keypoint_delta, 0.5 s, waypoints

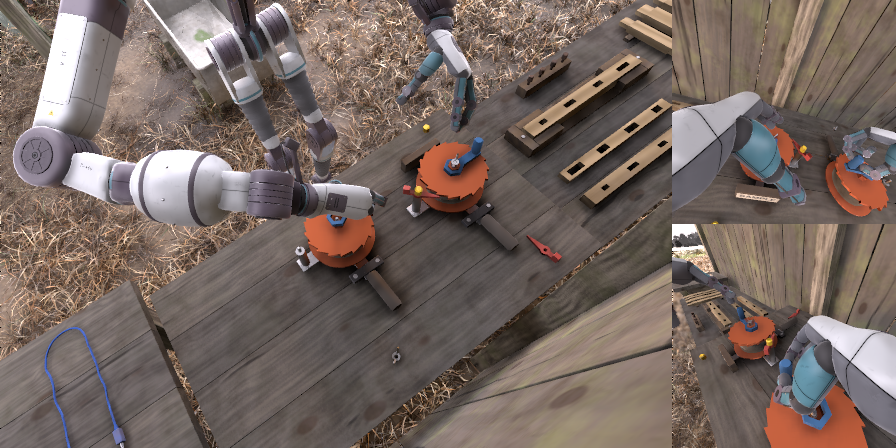R -28 769 465, 21 83 52, 93 0 -37, 8, tips 24 37 133, 27 74 135, 9 56 78. L 134 698 638, -46 66 -59, -79 0 61, 119, tips 21 14 152, 30 -130 154, 6 -130 154. Base. Camera 910, -10 88 46, 99 11 0

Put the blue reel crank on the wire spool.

R501507502505501495491501501t501504498i501495498m500500500 L500500500501500500500500500t500500500i500500500m500500500 B500500500
